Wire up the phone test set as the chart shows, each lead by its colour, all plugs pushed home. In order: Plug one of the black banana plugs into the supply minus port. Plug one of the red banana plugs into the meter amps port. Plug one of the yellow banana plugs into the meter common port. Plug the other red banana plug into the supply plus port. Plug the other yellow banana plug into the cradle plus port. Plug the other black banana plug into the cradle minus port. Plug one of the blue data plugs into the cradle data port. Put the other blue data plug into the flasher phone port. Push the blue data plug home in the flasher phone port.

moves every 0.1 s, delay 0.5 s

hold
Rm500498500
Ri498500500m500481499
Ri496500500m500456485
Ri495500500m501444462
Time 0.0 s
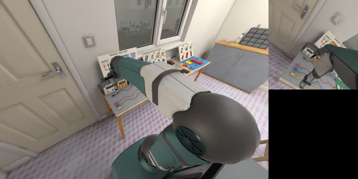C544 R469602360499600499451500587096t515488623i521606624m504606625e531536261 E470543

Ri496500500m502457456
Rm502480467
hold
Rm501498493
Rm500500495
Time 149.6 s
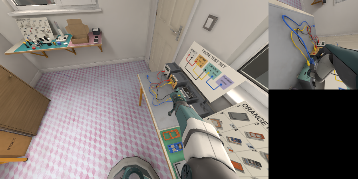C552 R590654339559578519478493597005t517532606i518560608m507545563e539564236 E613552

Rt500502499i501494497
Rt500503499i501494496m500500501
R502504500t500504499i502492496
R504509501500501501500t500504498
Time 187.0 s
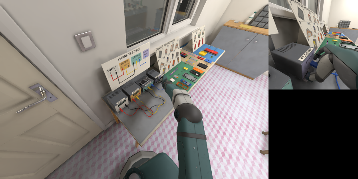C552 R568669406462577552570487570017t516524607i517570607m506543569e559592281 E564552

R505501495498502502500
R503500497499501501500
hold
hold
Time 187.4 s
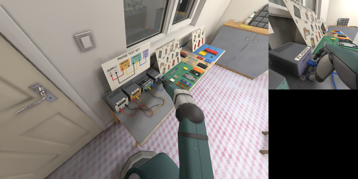C552 R571670404461577551573492568017t516525606i517569607m506544574e560590280 E564552

hold
Rt501505500i500495500
R500500500
Rt501504500i501495500
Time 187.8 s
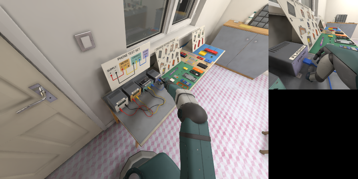C552 R573670401460577550575496565017t516525606i517569607m506544574e561588279 E564552

Ri501495500
Rt500501500i500495500
Rt500497500i501495500
Ri500495500
Ri501495500
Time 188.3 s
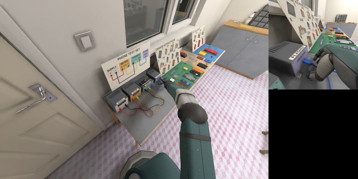C552 R573670401460577550575496565011t517528606i517565608m506544574e561588279 E564552

Ri501495500
Ri501495500
Ri500495500
Rt500501500i500499500
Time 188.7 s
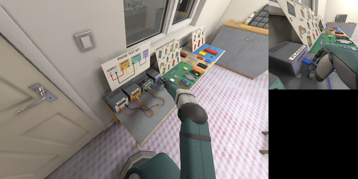C552 R573670401460577550575496565009t517528606i518559608m506544574e561588279 E564552

Rt500504499i500498498m500500499
Rt500509498i501494496m500500497
Rt501511496i502492494
Ri502491495m500500497
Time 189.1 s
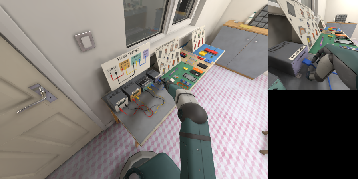C552 R573670401460577550575496565007t517526606i519554608m506544574e561588279 E564552

R498500501t501508496i502489494m500500497
R495500503m500500497
R493500504499499501500t500507496m500500497
R492500505t502507496i503487493m500500497
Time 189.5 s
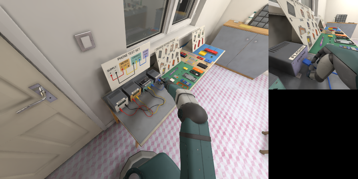C552 R573670401460577550576496565002t517532606i519554608m506544572e561588279 E564552

R490499506m500500497
R490498507
R491499508500499500500i503486492m500500497
R492500509
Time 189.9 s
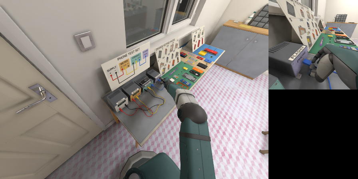C552 R573670402460577550576497565001t517534606i518555609m506544569e561589280 E564552

R492500508
R492499507500499500500m500501499
R494499506
R498499503501499499500
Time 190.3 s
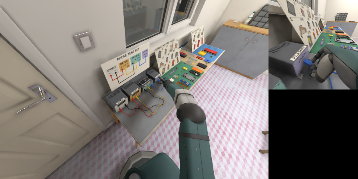C552 R571670403459577549576498566000t513535605i518556610m506544565e560590280 E564552

R499499501
R499500502
R500500502500500499500
hold
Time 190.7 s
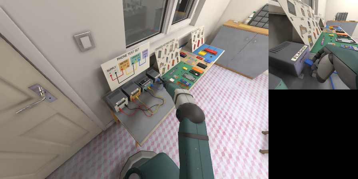C552 R570671403459577549576499565001t512535604i518557611m506544563e559590281 E564552

R498500503
R499500503t505505499i503487492m500500501
Rt504499501i501498495m500499505
Rt503492501i499510498m500499509
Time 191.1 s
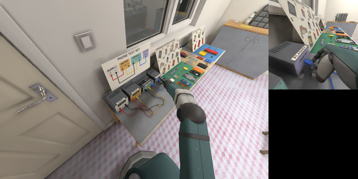C552 R572670403460577550576497565001t513535605i518557611m506545563e560590280 E564552

Rt503490501i499514498m500499506
R498499502t503489502i498514499
R498500501t504491502i499507499m500500504
R498500501500500500500t505493502i500502500
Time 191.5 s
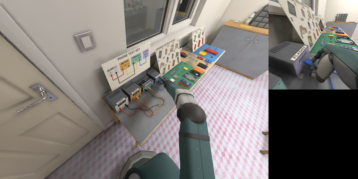C552 R572670403460577550576497565001t514535605i518556610m506545563e560590280 E564552

Rt504497501
R502498498t500501500
R504494495t499503500
R507489492500501500500
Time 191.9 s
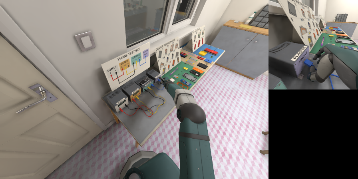C552 R572670403460577550575497566016t514526605i517570608m506543570e560590280 E564552

R510484489500502500500
R513482486500502500500
R515481483500502500500
R514483484500502500500
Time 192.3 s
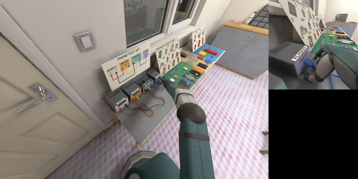C552 R572670402460577550575497566020t518522607i517571608m506543574e560589280 E564552

R511487487499502500500
R508492492
hold
R501499499500500500500
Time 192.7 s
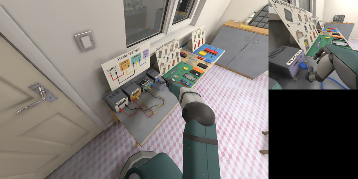C552 R577663397461577551577497563018t517524607i517571608m506543574e562582276 E564552

hold
R500500500
R498503502t500500499i500498499
R494507506500499500500t500503499i501496499m500500498
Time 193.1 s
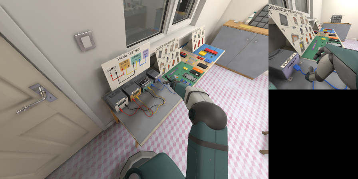C552 R581658393463577552579497562018t517524607i517571608m506543574e563574272 E564552

R491512510500498500500t500501499i500498499m499500500
R489517513501498500500t500504499i500496499m500500498
R488518513501498500500t500499501i500501501m500500501
R488518512500498500500t500499501i500502501
R491515510500498500500
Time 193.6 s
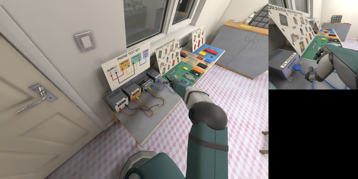C552 R580658393462577552579497562018t517524607i517570608m506543574e563575273 E564552

R494511508m500500501
R496506504501499500500
R498503501
hold
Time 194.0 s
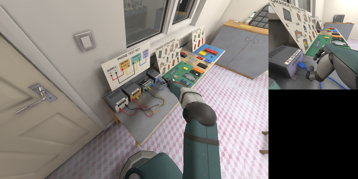C552 R576665398461577551577497564013t517526606i517567607m506543573e562582276 E564552

R501500500500500500500
hold
hold
R500499500
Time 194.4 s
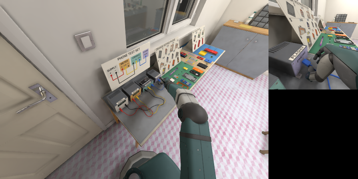C552 R573670401460577550576496565016t517525607i517569608m506543574e561588279 E564552

Rt500505500i500495500
hold
Ri500495500
Ri500495500
Rt500502500i500495500
Ri501495500
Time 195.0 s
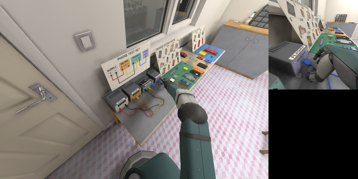C552 R573670401460577550576496565016t517525607i517569608m506543574e561588279 E564552

Rt501503500i501495500
Rt501503500i501495500
Rt500504500i500495500
Rt500504500i500495500
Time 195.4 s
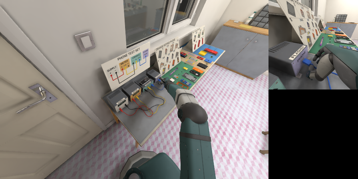C552 R573670401460577550576496565009t517529607i518563608m506543574e561588279 E564552

Rt500504500i500499500
Rt500504499i500500499
Rt501502499
Rt501502497i501494497m500500499
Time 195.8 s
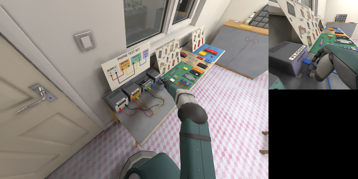C552 R573670401460577550576496565003t517532607i519557608m506543574e561588279 E564552

Rt502506496i502490495m500500497
Rt501509495i502488494
R499500500m500500497
R497500501t501509496m500500497
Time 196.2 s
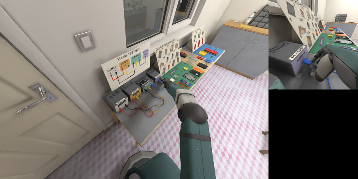C552 R573670401460577550576496565001t517534607i518557609m506543574e561588279 E564552

R495500503m500500497
R493500505499499501500m500500497
R492500506m500500497
R491499506m500500497
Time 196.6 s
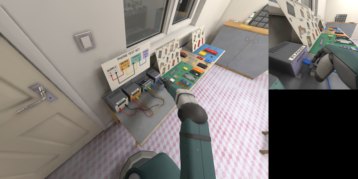C552 R573670402460577550576496565000t517534606i518556608m506544572e561588279 E564552

R490498506
R492500506m500500497
R493501507
R493501506
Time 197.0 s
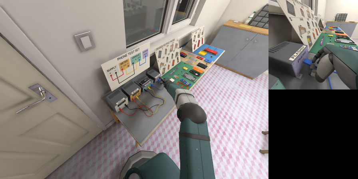C552 R572671402460577549576498565000t515535606i518556609m506544568e560589280 E564552

R493500504500499500500m500501498
R496500501
R499500499500500499500
R500501499
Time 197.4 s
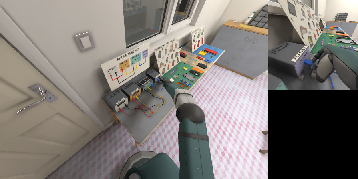C552 R570670404459577549575498566000t513536604i518557609m506544565e559590281 E564552

hold
R499502500
hold
R499501500
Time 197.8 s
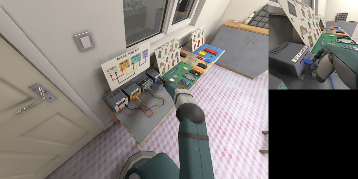C552 R571670403459577550576498565000t513536604i518558609m506545562e560590280 E564552

Rt503503499i501493495m500500503
R499501501t503496501i500504498m500499506
Rt502490501i499512498m500497509
Rt501488502i498514499m500499506
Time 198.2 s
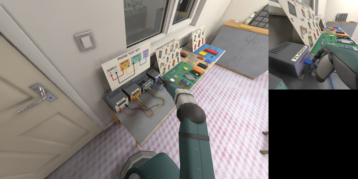C552 R572670403460577550576497565000t515536605i518557609m506545562e560590280 E564552

Rt502488503m500500506
R498501500t502491502i499504500
Rt501498500
R500499499i500499500
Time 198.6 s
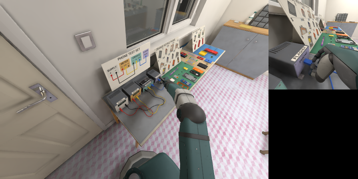C552 R572670403460577550576497565001t515535604i518558607m506544566e560590280 E564552

R503496497
R505492494501501500500t499501500
R509486490
R512482487500502500500t500501500
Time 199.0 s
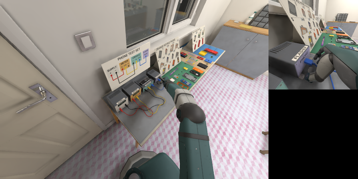C552 R571670403459577549575498566020t517521607i517571607m506543574e560590280 E564552

R514481484499502500500
R514482483499502500500
R512485486500502500500
R510489490500502500500
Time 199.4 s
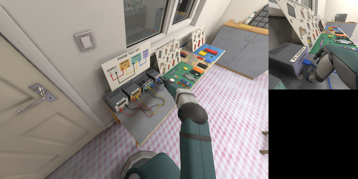C552 R573667401460577551576497565018t517523606i517570607m506543574e561585278 E564552

R506494494
hold
hold
hold
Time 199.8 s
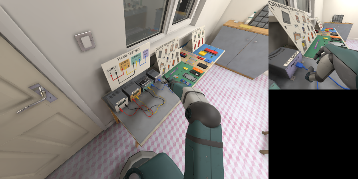C552 R579660395462577551578497562018t517524606i517570607m506543574e562578274 E564552

R502496492499499498500t498490504i498512505
R503491483497498496500t497485510i498515511
R505486474495496494500
R506483467494495493500
R507480460492494491500t500498502
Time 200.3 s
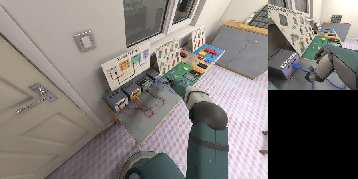C552 R581658392462577552579497561017t517524606i517570607m506543574e563574272 E564552

R508479456491493491500t500499501
R508480459492494492500t501499501
R506483467493495493500
R505488476494496495500
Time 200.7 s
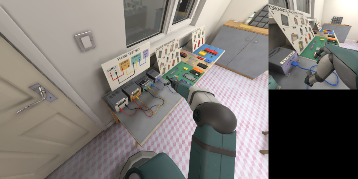C552 R582655385465581548577496564037t515511614i515584617m506543574e563568268 E564552

R503492483496497497500
R501496491498498498500
hold
R501500500499500500500
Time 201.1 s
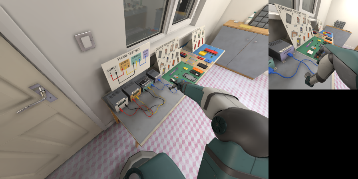C552 R586646366473590534569494572040t515508617i515585618m506543574e562552253 E564552

hold
R500500500
hold
hold
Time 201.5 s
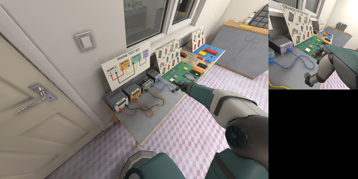C552 R587643359476593529566494575041t515508617i515585618m506543574e562549250 E564552

hold
hold
hold
hold
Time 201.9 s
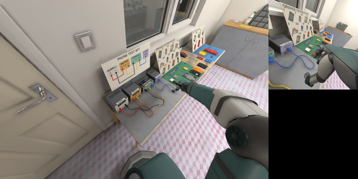C552 R587643359476593529566494575041t515508617i515585618m506543574e562549250 E564552

hold
hold
hold
hold
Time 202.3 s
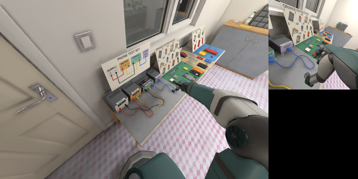C552 R587643359476593529566494575041t515508617i515585618m506543574e562549250 E564552

hold
hold
hold
hold
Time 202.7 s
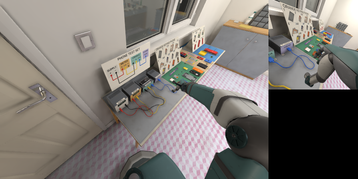C552 R587643359476593529566494575041t515508617i515585618m506543574e562549250 E564552

done
